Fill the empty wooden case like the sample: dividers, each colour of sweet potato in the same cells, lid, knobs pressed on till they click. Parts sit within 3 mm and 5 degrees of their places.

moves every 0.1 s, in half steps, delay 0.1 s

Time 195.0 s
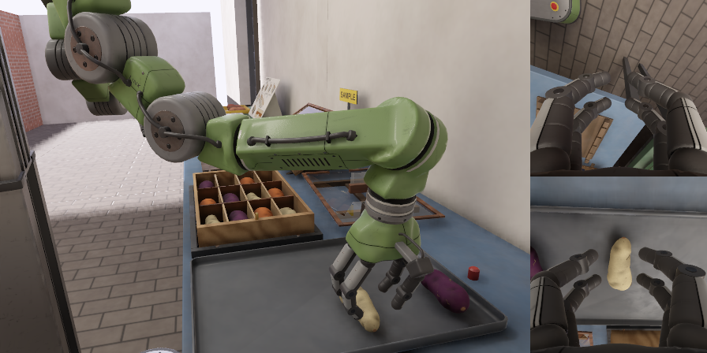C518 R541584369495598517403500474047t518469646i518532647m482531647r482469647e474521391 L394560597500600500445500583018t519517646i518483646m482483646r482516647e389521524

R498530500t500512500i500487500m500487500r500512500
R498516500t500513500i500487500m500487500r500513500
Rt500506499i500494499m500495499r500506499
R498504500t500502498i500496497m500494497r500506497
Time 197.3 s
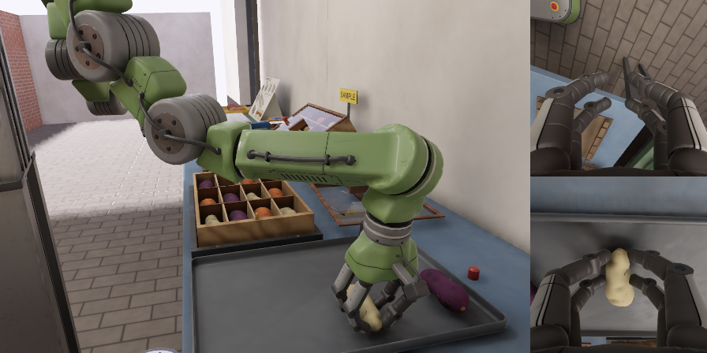C518 R541590369496598517403500475017t518484645i518517645m482520646r482477646e474521391 L394560597500600500445500583018t519517646i518483646m482483646r482516647e389521524

R498484500
R498464500
R500434498498500500500
R498414502496500500500
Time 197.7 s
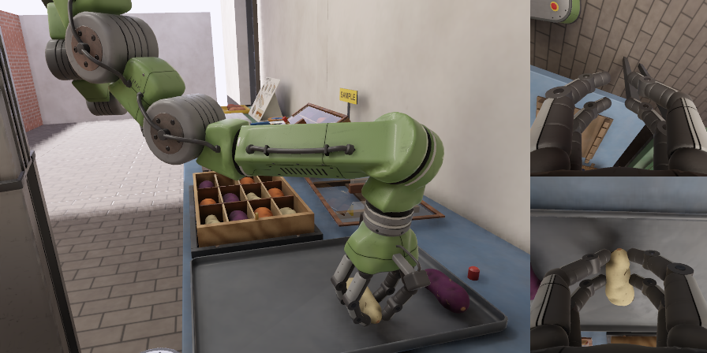C518 R540583369496599516403500475017t518484645i518517645m482520646r482477646e473521392 L394560597500600500445500583018t519517646i518483646m482483646r482516647e389521524

R493404515494502497500
R485412533492502497500
R470432562490502499500
R460454587490502499500
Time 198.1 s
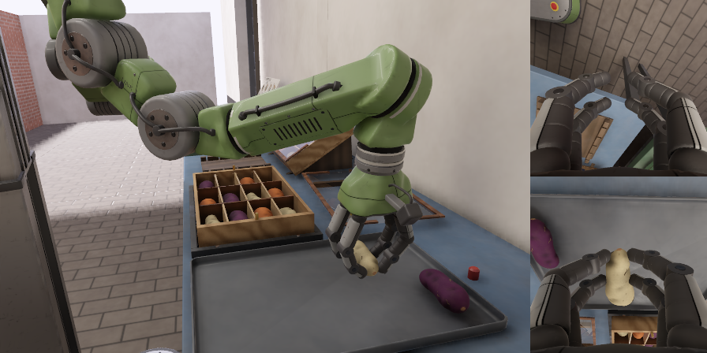C518 R537565375498599510403501476017t518484645i518517645m482520646r482477646e469520397 L394560597500600500445500583018t519517646i518483646m482483646r482516647e389521524

R453476602490502499500
R450490606488502499500e431506552 Le500500500
R448500606488502499500
R448502606490502497500
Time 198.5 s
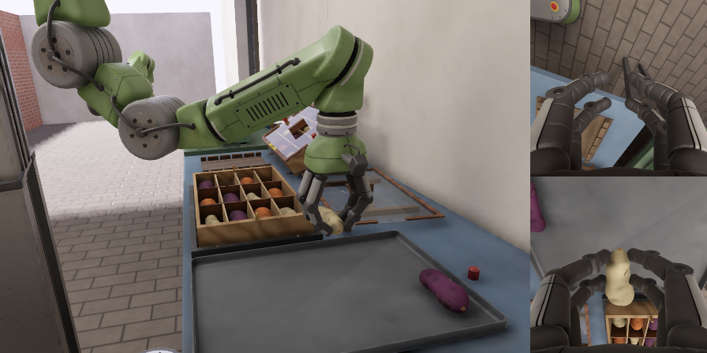C518 R529561394500600502403500477017t518484645i518517645m482520646r482477646e459522405 L393560597500600500445500583018t519517646i518483646m482483646r482516647e389521524

R448504606490502497500
R450502606490502497500
R450502606490502499500
R448502606490504499500
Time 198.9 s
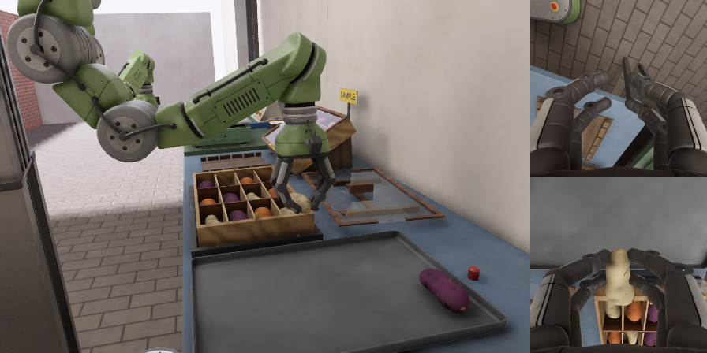C518 R517561418503600493402501479017t518484645i518517645m482520646r482477646e444525413 L393560597500600500445500583018t519517646i518483646m482483646r482516647e389521524

R448504606490504497500
R450504604490502497500
R450504606490502499500
R450502606490502499500
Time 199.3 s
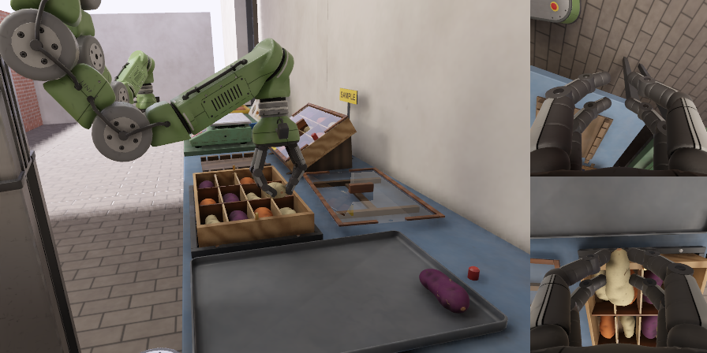C518 R508561437505599485402502480017t518484645i518517645m482520646r482477646e440525414 L393560598500600500445500583018t519517646i518483646m482483646r482516647e389521524

R450502606490502499500
R450502606490502497500
R450502606490502497500
R450502604490502499500
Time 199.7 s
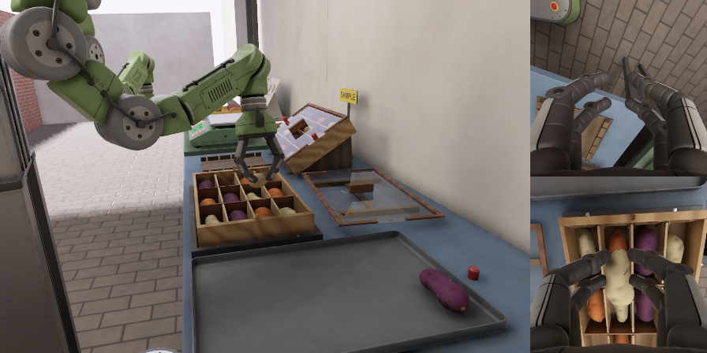C518 R497562461507597476402502482017t518484645i518517645m482520646r482477646e442520422 L393560598500600500445500583018t519517646i518483646m482483646r482516647e389521524

R450500604490502499500
R450500606492504497500
R450502606492504497500
R450502606490502499500
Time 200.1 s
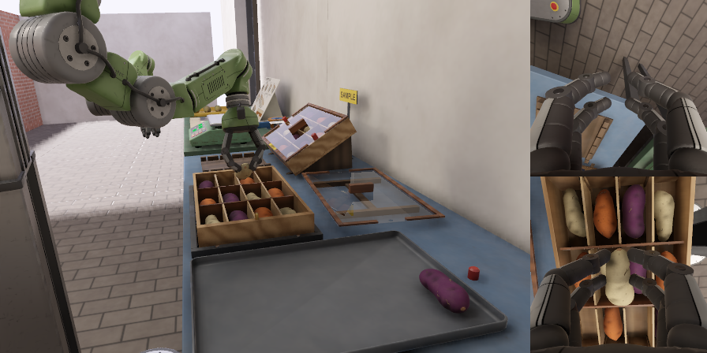C518 R488562480508595469401503484017t518484645i518517645m482520646r482477646e445515432 L393560598500600500445500583018t519517646i518483646m482483646r482516647e389521524

R450502606490502499500
R450502606490502499500
R453504600492502499500
R458508591494502497500
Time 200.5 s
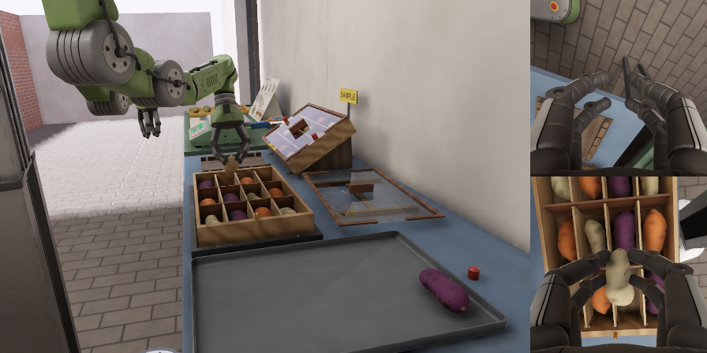C518 R478562502508591460401503485017t518484645i518517645m482520646r482477646e447508451 L393560598500600500445500583018t519517646i518483646m482483646r482516647e389521524

R468514567496502500500
R480516542
R492512517502500500500
hold
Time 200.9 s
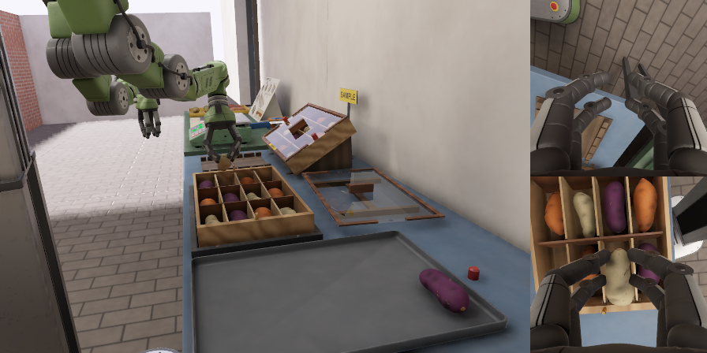C518 R472565514509590457401503486017t518484645i518517645m482520646r482477646e447505467 L393561598500600500445500583018t519517646i518483646m482483646r482516647e389521524

hold
hold
hold
hold
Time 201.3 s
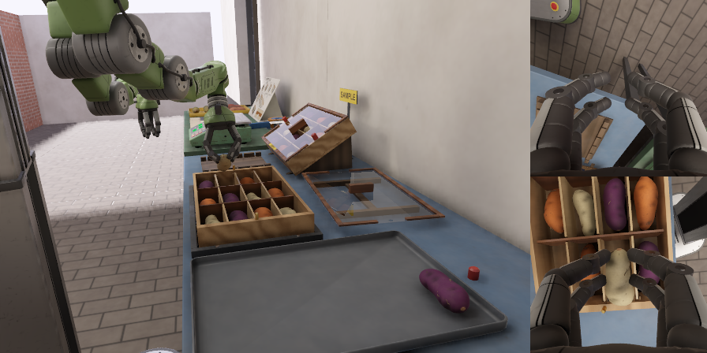C518 R472565514509590457401503486017t518484645i518517645m482520646r482477646e447506466 L393561598500600500445500583018t519517646i518483646m482483646r482516647e389521524

hold
R502500498
hold
hold
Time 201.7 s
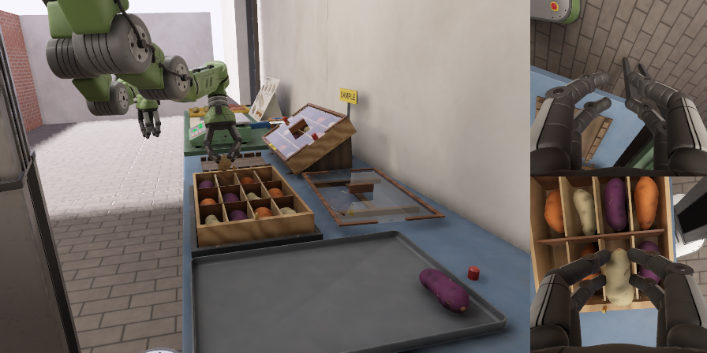C518 R472565514509590458401503486017t518484645i518517645m482520646r482477646e447506466 L393561598500600500445501583018t519517646i518483646m482483646r482516647e389521524

hold
R498520500
R498538500i500487495
R498548500
R500548500
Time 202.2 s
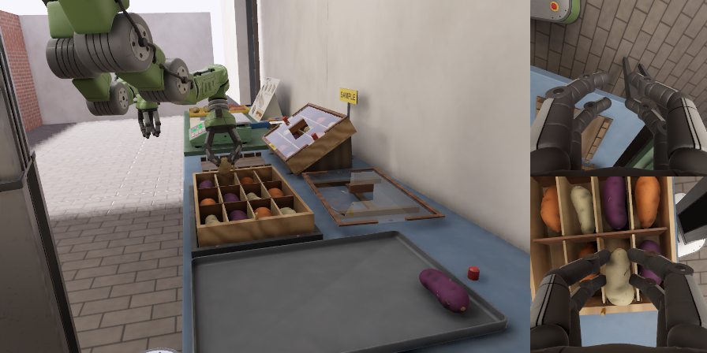C518 R472569515509590457401503486017t518484645i518517645m482520646r482477646e447509467 L393561598500600500445501583018t519517646i518483646m482483646r482516647e389521524

R500540500
R498530500t500505498i500490497m500486496r500516495
R498516502t500502500i500497499m500495499r500506499
R498508502t500499500i500501500m500501500r500499500
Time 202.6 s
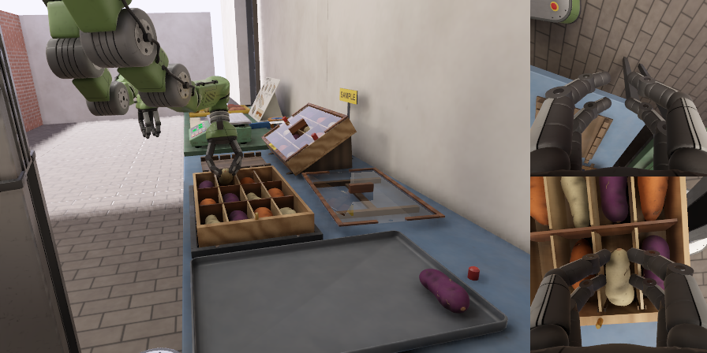C518 R472576515509590457401503486017t518484645i518517645m482520646r482477646e447510468 L394561598500600500445500583018t519517646i518483646m482483646r482516647e389521524

R499500506t500499500i500501500r500499500
R499500506t500498500i500501500m500501500r500498500
Rt500494500i500505500m500504500r500496500
R498502500t500493501i500506501r500497500
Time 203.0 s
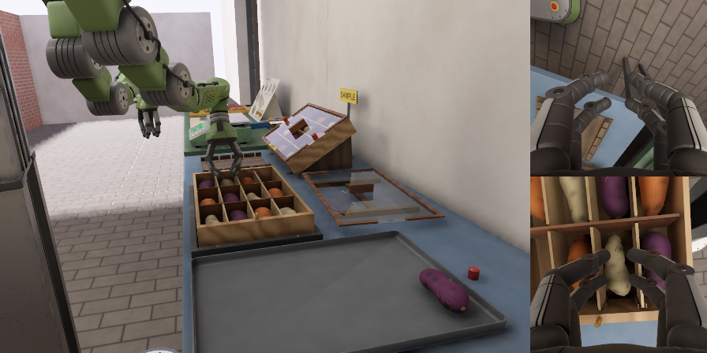C518 R472577516509590457401503486020t518483645i518519645m482521646r482476647e447509469 L393561598500600500445501583018t519517646i518483646m482483646r482516647e389521524

Rt500494501i500506501m500504500r500499500
hold
hold
Rm500503501
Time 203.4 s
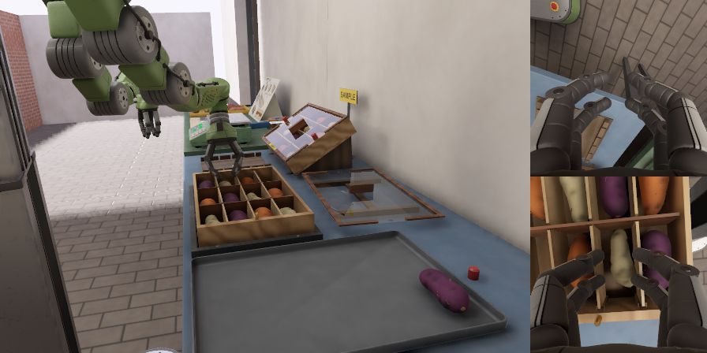C518 R472577516509590458401503486033t518476646i518525646m482523646r482474647e447509469 L393561598500600500445501583018t519517646i518483646m482483646r482516647e389521524

Rm500504501
hold
Rm500505501
R496502498
hold
Rm500506501
hold
Rm500507501
R498494498m500508501
R498480498m500508502
R498470498504500500500
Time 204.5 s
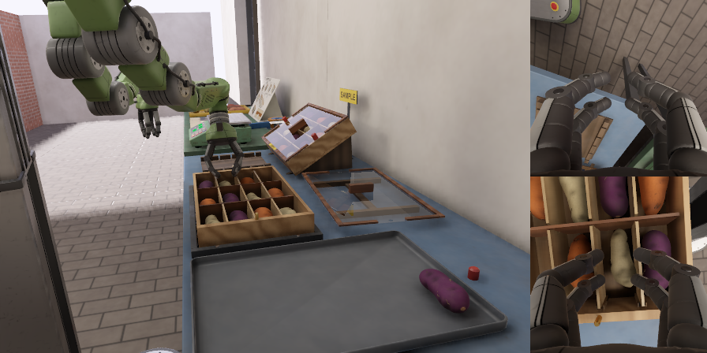C518 R471577516509590458401503486034t518475646i518525646m482525646r482474647e447509469 L394561598500600500445501583018t519517646i518483646m482483646r482516647e389521524

R500468496512500503500t500499500m500499500
R501474494520500504500m500496499
R501478494528500507500e497526447
R501480494534500507500e497530440
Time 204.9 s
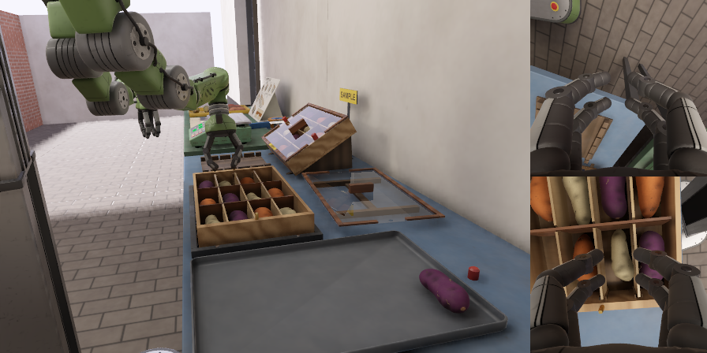C518 R471570517508593465401503486035t518475646i518525646m482529647r482474647e447511464 L393561598501600500445501583018t519517646i518483646m482483646r482516647e389521524

R501482494535500509500e497532442
R501484494534500507500m500499500e497534445
R501484494534500507500e497532447
R500486496526500506500e496522457
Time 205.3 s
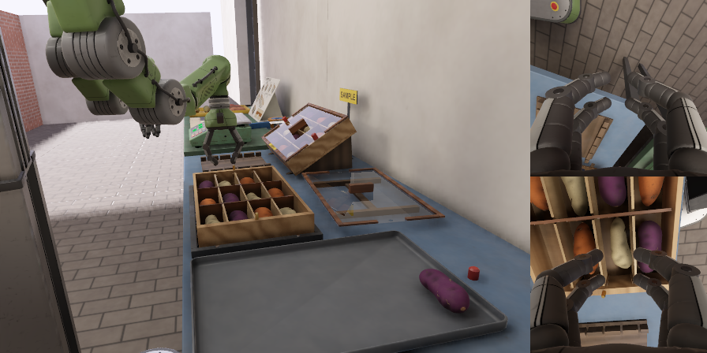C518 R471566516502599488401501486035t518475646i518525646m482527647r482474647e446518452 L393561598501600500445501583018t519517646i518483646m482483646r482516647e389521524

R498494496514500503500
hold
hold
hold
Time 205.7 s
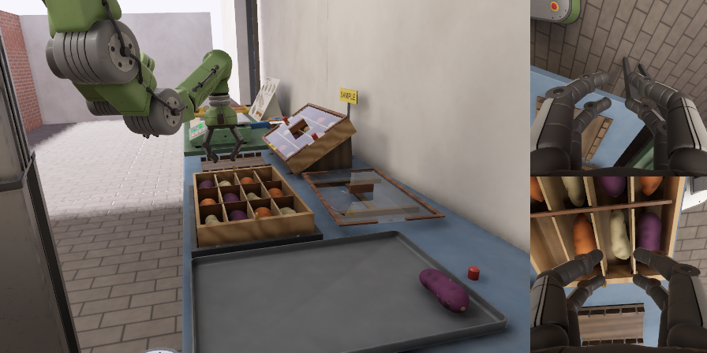C518 R471564516500600501401500486035t518475646i518525646m482526647r482474647e445521446 L393560598500600500445500583018t519517646i518483646m482483646r482516647e389521524

hold
R500502498 B501500500
B507496505
B520490513
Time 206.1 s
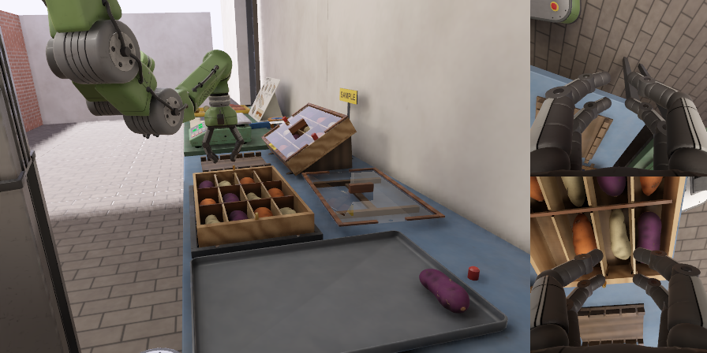C518 R471564516500600500401500486035t518475646i518525646m482526647r482474647e446521446 L394560598501600500445501583018t519517646i518483646m482483646r482516647e390521524

B534484523
B543480528
B547478531
B545479529
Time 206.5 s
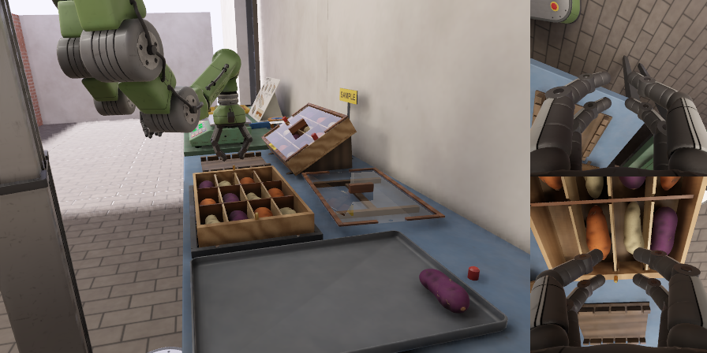C518 R480564521500600501402500481035t518475646i518525646m482526647r482474647e458521449 L397560598501600500440501580018t519517646i518483646m482483646r482516647e398521524

B537483525
B524489516
hold
hold
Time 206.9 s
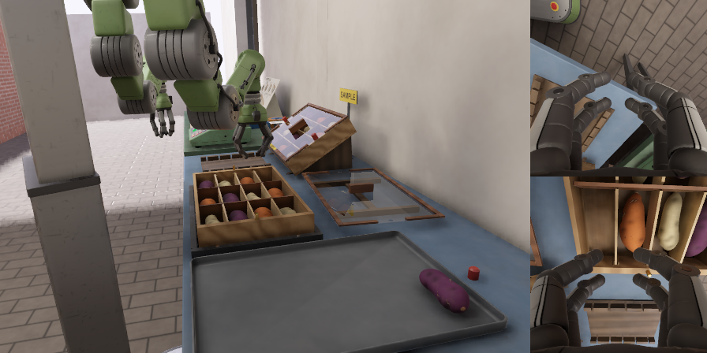C518 R493565528499600500403499474035t518475646i518525646m482526647r482474647e475521455 L406561599500600500435500576018t519517646i518483646m482483646r482516647e410521525

hold
hold
hold
hold
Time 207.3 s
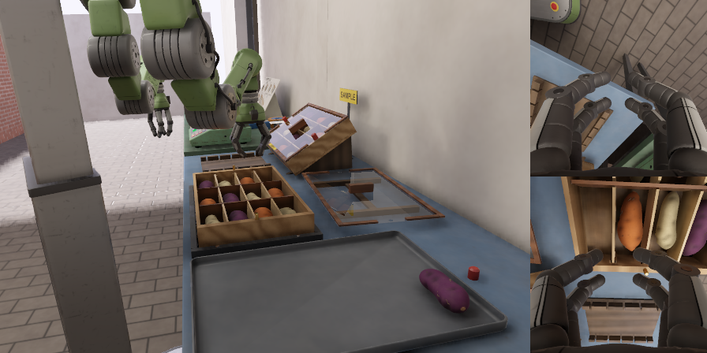C518 R491564528500600500403500474035t518475646i518525646m482526647r482474647e475521455 L403560598501600500435501576018t519517646i518483646m482483646r482516647e410521525

hold
hold
hold
R509502479500506500500t500496500i500504500m500504500r500497500e502516490
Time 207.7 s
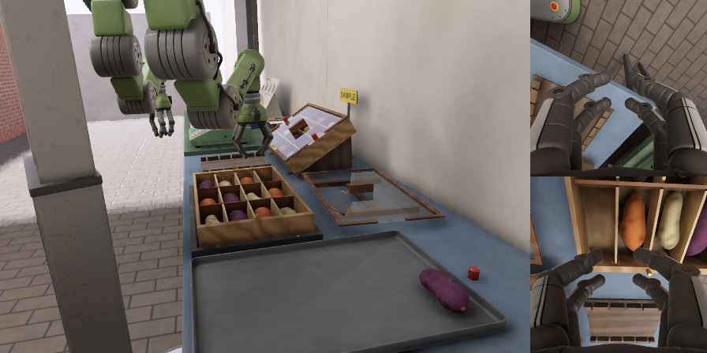C518 R492565528500600500403500474035t518475646i518525646m482526647r482474647e475521455 L405561599500600500435500576018t519517646i518483646m482483646r482516647e410521525

R525502459500512500500t500490500i500510500m500509500r500491500e504522474
R541504433500520500500t500485500i500515500m500514500r500486500
R551502417500526500500t500483500i500517500m500517500r500483500
R554506405500530500500t500483500i500518500m500518500r500482500
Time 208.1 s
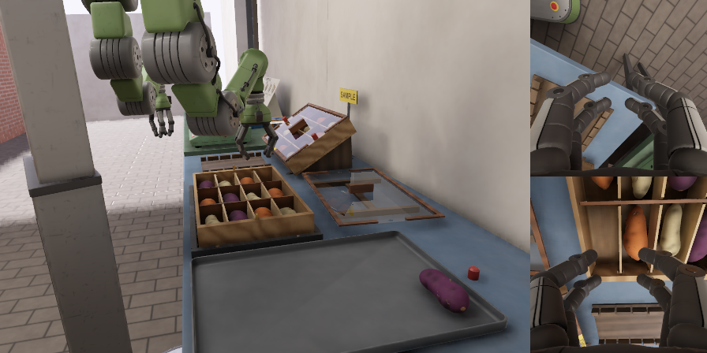C518 R497564521500600501402500482052t518465646i518534646m482534647r482466647e476525449 L405560599501600500435501576018t519517646i518483646m482483646r482516647e410521526

R558504402500532500500t500483500i500518500m500518500r500482500
R559506400498534500500
R561506401498534500500
R560506403498532500500
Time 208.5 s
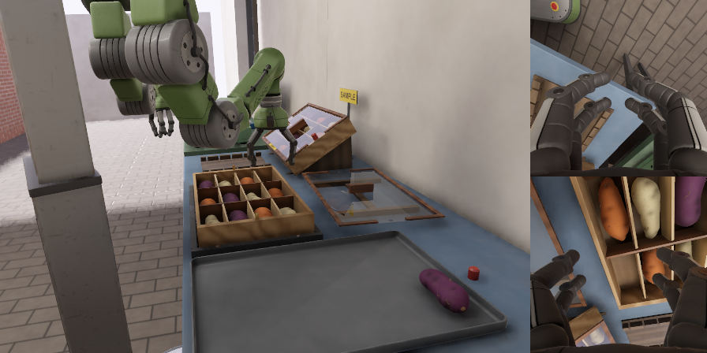C518 R508565501500600501400500504094t518445646i518554647m482554647r482446647e476528436 L405560599501600500435501576018t519517646i518483646m482483646r482516647e410521526

R560506403498532500500
R558506402498532500500
R558506402498532500500
R558506402498534500500
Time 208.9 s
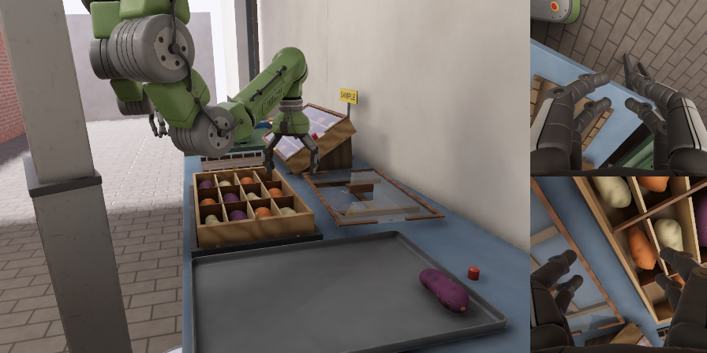C518 R521566481499600501404499527098t518443646i518557647m482556647r482444647e473529426 L405560599501600500435501576018t519517646i518483646m482483646r482516647e410521526

R559506400498534500500
R559506400498532500500
R558506402498532500500
R557506400498534500500
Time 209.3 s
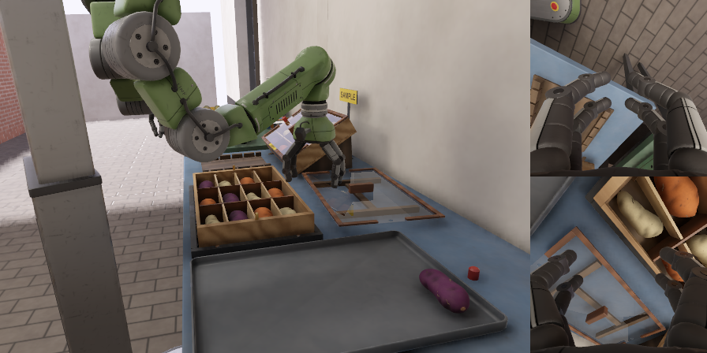C518 R532566461499600501413499548098t518443646i518557647m482557647r482444647e472529421 L405560599501600500435501576018t519517646i518483646m482483646r482516647e410521526

R557506400497534497500
R557506400497532497500
R557506400498532500500
R555506397498534500500
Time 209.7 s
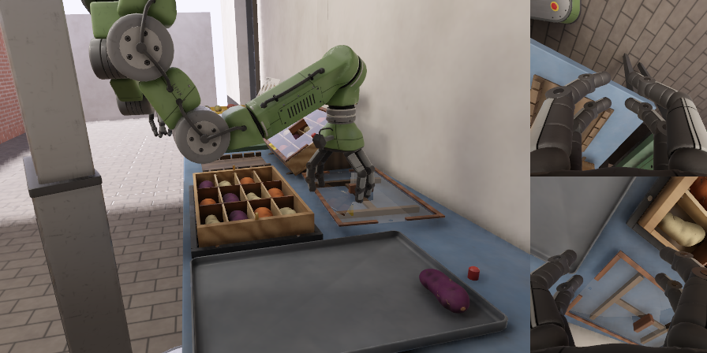C518 R544567441500600501426499567098t518443646i518557647m482557647r482444647e474529420 L405560599501600500435501576018t519517646i518483646m482483646r482516647e410521526

R555504397498534500500
R553504397498532500500
R553504397498532500500
R553506397498532500500
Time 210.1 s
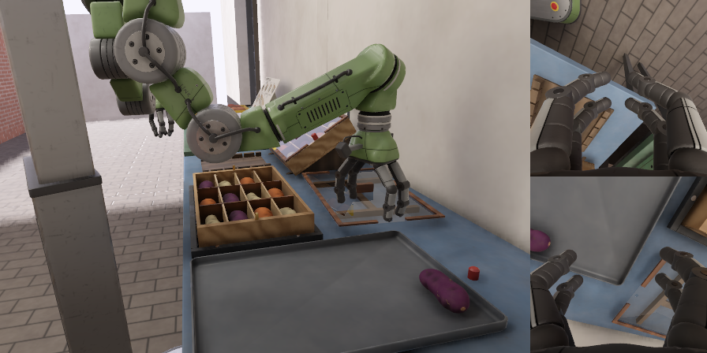C518 R555567421500600501444499583098t518443646i518557647m482557647r482444647e482528419 L405560599501600500435501576018t519517646i518483646m482483646r482516647e410521526

R553506397498534500500
R553508397498534500500
R553512399498532498500
R547522406498530498500
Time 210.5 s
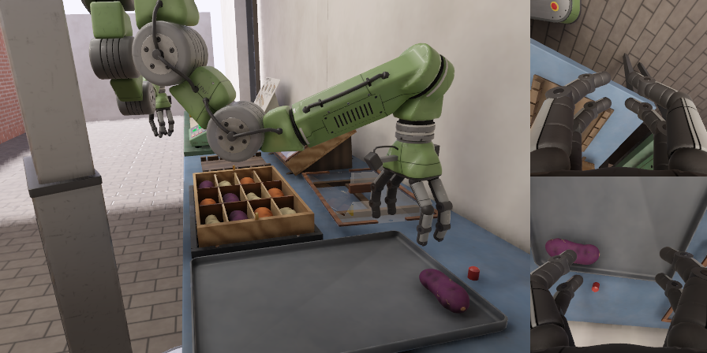C518 R566568400499600501465499594098t518443646i518557647m482557647r482444647e493527413 L405560599501600500435501576018t519517646i518483646m482483646r482516647e410521526

R540532421498526500500
R525538450498518500500
R513536478
R503524495498502498500
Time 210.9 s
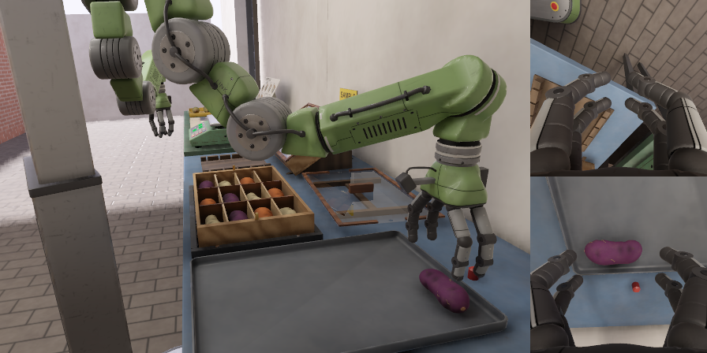C518 R574574384499600501482499598098t518443646i518557647m482557647r482444647e502525407 L405560598501600500435500576018t519517646i518483646m482483646r482516647e410521526

R500510500
hold
hold
hold
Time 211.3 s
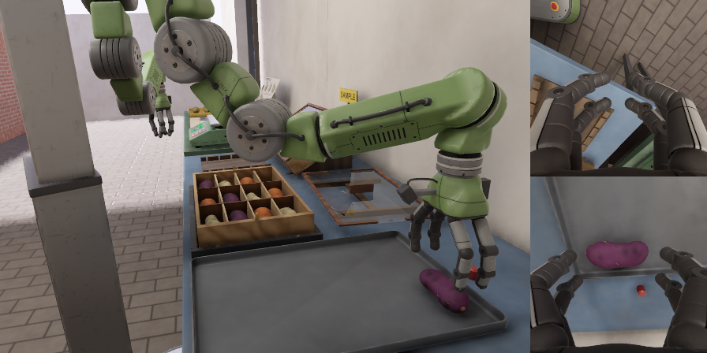C518 R574577384500600500483500599098t518443646i518557647m482557647r482444647e502526407 L405560599501600500435500576018t519517646i518483646m482483646r482516647e410521526

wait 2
R500500502
hold
R500502500
hold
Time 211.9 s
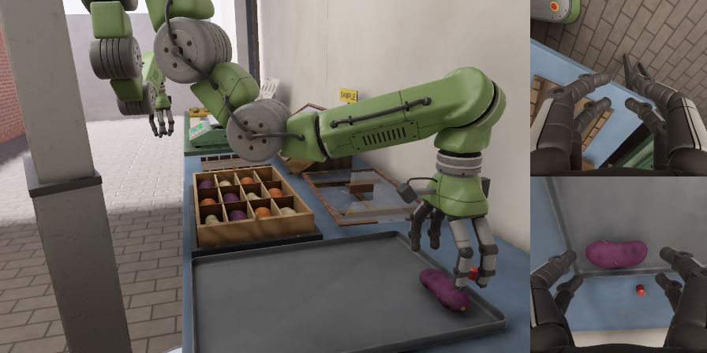C518 R574577384500600500483500599098t518443646i518557647m482557647r482444647e502526407 L405560598500600500435500576018t519517646i518483646m482483646r482516647e410521526

hold
R498514498
R499528496
R499542496
R498548498t500505500i500497500m500498500r500502500
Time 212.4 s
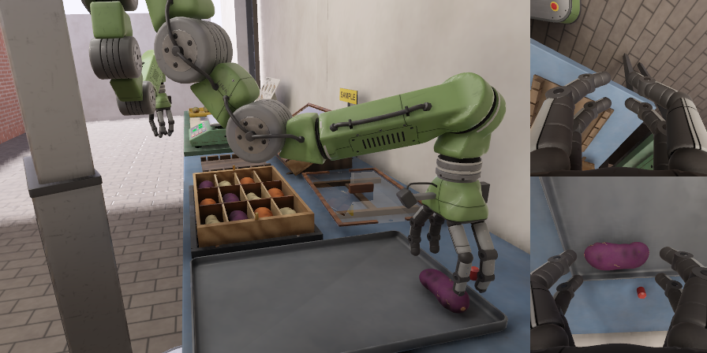C518 R574579383500600500483500599098t518443646i518557647m482557647r482444647e502526407 L405560598501600500435500576018t519517646i518483646m482483646r482516647e410521526

R496544499t500511500i500492500m500492500r500507500
R498530500t500513500i500488500m500489500r500511500
R498516500i500488500m500489500r500511500
Rt500494500i500499500m500499500r500500499
